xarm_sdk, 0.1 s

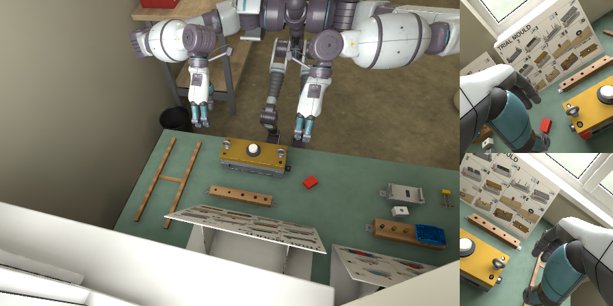R 665 -238 236, 0 0 -100, 100 0 0, 60, tips 21 18 153, 33 98 155, 9 99 154. L 664 101 234, 0 0 -100, -100 0 0, 60, tips 21 -18 153, 34 -98 154, 9 -98 155. Base. Camera 1256 88 925, -52 -24 -82, -26 96 -11
right.set_servo_cartesian([664.5, -238.3, 235.9, 180.0, 0.1, 90.2])
right.set_gripper_position(430)
right.move_thumb(21.1, 17.8, 153.1)
right.move_index(33.4, 98.0, 154.6)
right.move_middle(9.2, 98.6, 154.4)
left.set_servo_cartesian([663.6, 101.2, 233.5, -180.0, 0.0, -89.7])
left.set_gripper_position(428)
left.move_thumb(21.3, -17.6, 153.2)
left.move_index(33.6, -98.2, 154.4)
left.move_middle(9.0, -97.8, 154.5)
base.move(0.0, 0.0, 0.0)

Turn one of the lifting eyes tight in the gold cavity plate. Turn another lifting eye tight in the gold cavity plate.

right.set_servo_cartesian([664.1, -236.9, 235.9, 180.0, 0.1, 90.2])
right.set_gripper_position(431)
right.move_thumb(21.0, 17.3, 153.1)
right.move_index(33.4, 98.3, 154.6)
right.move_middle(9.1, 98.7, 154.4)
left.set_servo_cartesian([663.7, 103.3, 233.4, -180.0, 0.0, -89.7])
left.set_gripper_position(432)
left.move_thumb(21.2, -17.8, 153.2)
left.move_index(33.5, -98.3, 154.4)
base.move(0.0, -0.1, 0.0)
